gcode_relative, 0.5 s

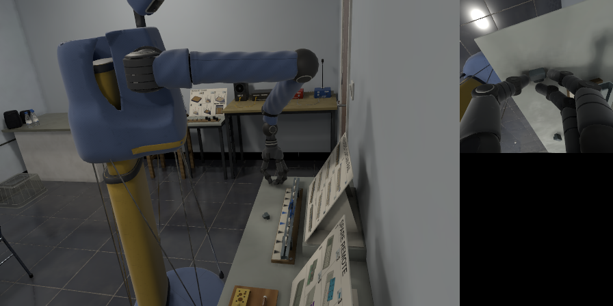R 567 52 24, -1 -18 -98, 77 -63 11, 22, tips 0 -25 174, 15 30 178, -15 9 176. Base. Camera 273 -1456 798, 5 93 -37, 99 -9 -10

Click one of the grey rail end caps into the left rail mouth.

G91 G1 X-0.7 Y0.2 Z6.4 A0.0 B0.0 C0.0 S57.6
M100 (thumb) 0.0 -13.0 0.8
M100 (index) 0.0 -2.3 0.1
M100 (middle) 0.0 9.7 1.1
